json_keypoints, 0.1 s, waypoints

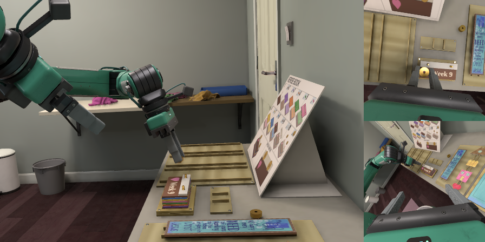R 557 -89 282, 14 78 -60, 78 -47 -42, 110. L 616 263 96, 35 4 -94, 10 -100 0, 25. Camera 870 -590 354, -26 95 -18, 96 26 -6
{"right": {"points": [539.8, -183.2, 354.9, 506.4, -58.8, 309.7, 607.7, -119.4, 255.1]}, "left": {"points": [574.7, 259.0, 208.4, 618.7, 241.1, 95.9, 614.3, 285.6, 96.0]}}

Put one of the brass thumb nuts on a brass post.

{"right": {"points": [539.5, -183.1, 355.1, 506.1, -58.7, 310.0, 607.3, -119.3, 255.4]}, "left": {"points": [576.3, 258.2, 207.6, 619.9, 244.2, 95.2, 615.9, 280.3, 95.0]}}
